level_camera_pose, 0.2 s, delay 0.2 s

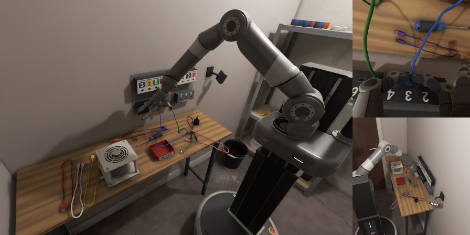R -86 579 957, -28 90 33, -76 0 -65, 1, tips 0 -14 158, 30 122 159, 0 10 159, -30 123 159. Base. Camera 1562, 4 55 84, 100 -7 0
R479645489472590533424500435001t500500500i500500500m500500500r500500500 B500500500

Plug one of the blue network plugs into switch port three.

R478645491472590533424500435000t500503499i500504496m500497499r500504496
